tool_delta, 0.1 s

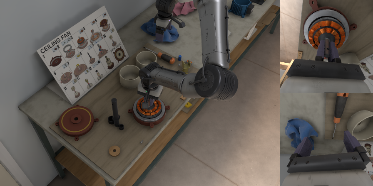R 120 968 1190, 0 100 0, -42 0 -91, 94. L 42 1012 782, 0 100 1, -92 0 40, 14. Base. Camera 1105, 0 78 63, 100 0 0

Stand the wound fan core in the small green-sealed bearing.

R500501500 L501499505500500499486 B500500500
